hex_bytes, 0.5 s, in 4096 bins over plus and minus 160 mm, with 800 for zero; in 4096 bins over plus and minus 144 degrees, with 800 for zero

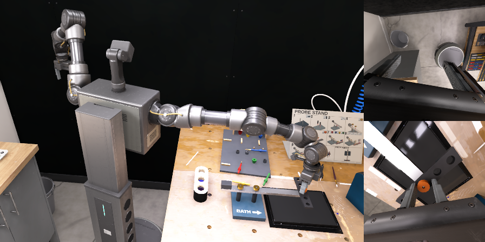R 589 951 1002, 0 100 0, 60 0 80, 37. L -714 738 1724, 0 100 0, 92 0 -39, 110. Base. Camera 1083, 1 51 86, 100 -2 0

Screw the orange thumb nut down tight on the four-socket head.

7FC7F47F97FF7F955AAA6800800800800800800000800800800
